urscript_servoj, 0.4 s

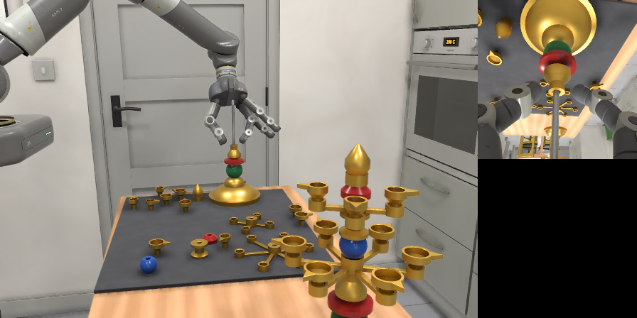R joints -29 43 -4 81 -47 79 8, 653 165 185, 7 -45 -89, 99 15 0, 34, tips 0 -30 176, 30 121 161, 0 28 178, -30 122 159. Torso joints 840. Base. Camera 616 -1077 438, 4 97 -25, 100 -5 -2
servoj([-0.5142, 0.7591, -0.0746, 1.4090, -0.8193, 1.3713, 0.1333])
rq_move(197)
set_thumb([0.000, -0.030, 0.176])
set_index([0.030, 0.121, 0.161])
set_middle([0.000, 0.028, 0.178])
set_ring([-0.030, 0.122, 0.159])
set_torso([0.840])
set_base([0.000, 0.000, 0.0000])

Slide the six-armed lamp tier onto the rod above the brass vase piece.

servoj([-0.5644, 0.6951, -0.0744, 1.3192, -0.8500, 1.5506, 0.0087])
rq_move(191)
set_thumb([0.000, -0.032, 0.176])
set_index([0.030, 0.126, 0.156])
set_middle([0.000, 0.030, 0.178])
set_ring([-0.030, 0.124, 0.158])
set_base([0.000, 0.000, 0.0001])
